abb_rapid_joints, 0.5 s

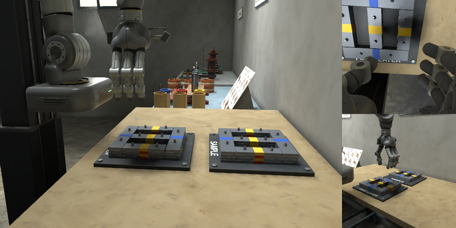R joints 8 -10 -23 136 -22 62 45, 325 -172 204, 1 0 -100, 1 -100 0, 72, tips 0 -49 176, 30 46 178, 0 46 178, -30 46 178. Torso joints 771. Base. Camera 529 -980 334, -12 96 -24, 99 12 -1
MoveAbsJ [7.8,-10.4,-23.3,136.4,-21.5,61.7,44.7], vmax, fine, tool0;
g_MoveTo 71.9;
Set_thumb [0.0,-48.7,175.9];
Set_index [30.3,46.5,178.3];
Set_middle [0.0,46.5,178.3];
Set_ring [-30.3,46.4,178.4];
Set_torso [770.8];
Set_base [0.0,0.0,0.0];

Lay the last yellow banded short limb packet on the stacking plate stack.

MoveAbsJ [7.9,-11.8,-22.8,135.9,-22.8,64.6,44.3], vmax, fine, tool0;
g_MoveTo 72.5;
Set_thumb [0.0,-49.3,175.9];
Set_index [30.3,46.8,178.3];
Set_middle [0.0,46.8,178.4];
Set_ring [-30.3,46.8,178.4];
Set_base [-0.1,0.0,0.0];
